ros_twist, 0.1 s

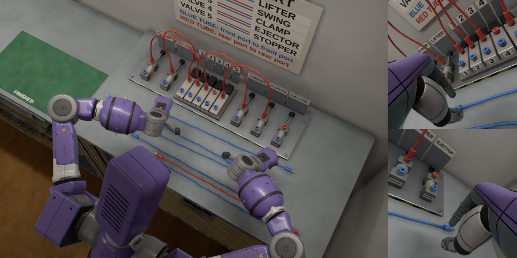R 573 -240 110, 9 -16 -98, 94 -31 14, 11, tips 14 28 125, 15 66 126, 7 43 74, -10 40 66. L 567 183 110, 10 16 -98, -94 -32 -15, 10, tips 15 -29 124, 15 -65 125, 7 -43 74, -10 -40 66. Base. Camera 16 -322 1482, 36 25 -90, 52 -86 -3

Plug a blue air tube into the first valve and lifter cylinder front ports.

right_twist: {linear: {x: -0.183, y: -0.093, z: -0.033}, angular: {x: -0.99, y: 0.42, z: 0.41}}
right_gripper: {position: 0.011}
right_thumb: {thumb_x: 0.000, thumb_y: 0.000, thumb_z: 0.000}
right_index: {index_x: 0.000, index_y: 0.000, index_z: 0.000}
right_middle: {middle_x: 0.000, middle_y: 0.000, middle_z: 0.000}
right_ring: {ring_x: 0.000, ring_y: 0.000, ring_z: 0.000}
left_twist: {linear: {x: -0.174, y: 0.141, z: -0.033}, angular: {x: 0.99, y: 0.41, z: -0.37}}
left_gripper: {position: 0.010}
left_thumb: {thumb_x: 0.000, thumb_y: 0.000, thumb_z: 0.000}
left_index: {index_x: 0.000, index_y: 0.000, index_z: 0.000}
left_middle: {middle_x: 0.000, middle_y: 0.000, middle_z: 0.000}
left_ring: {ring_x: 0.000, ring_y: 0.000, ring_z: 0.000}
cmd_vel: {linear: {x: 0.000, y: 0.000}, angular: {z: 0.00}}
